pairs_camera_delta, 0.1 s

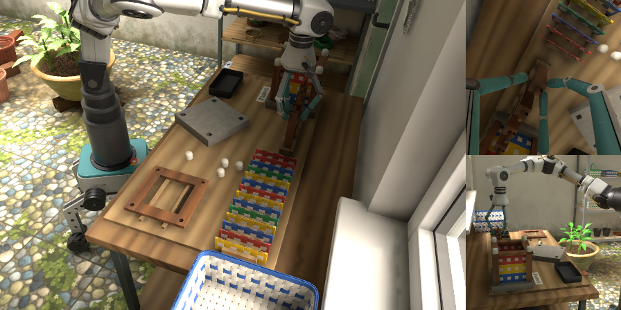R 157 -113 975, -2 75 66, -95 -23 23, 29, tips 0 -35 199, 12 7 200, -12 7 200. Base. Camera 1481, 5 -75 -67

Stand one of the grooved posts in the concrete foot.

position x=+0 y=+0 z=+0 grip=-3 thumb thumb_x=+0 thumb_y=+6 thumb_z=+0 index index_x=-2 index_y=-2 index_z=+0 middle middle_x=+2 middle_y=-2 middle_z=+0 | base forward=+0 left=+0 turn_left=+0.0
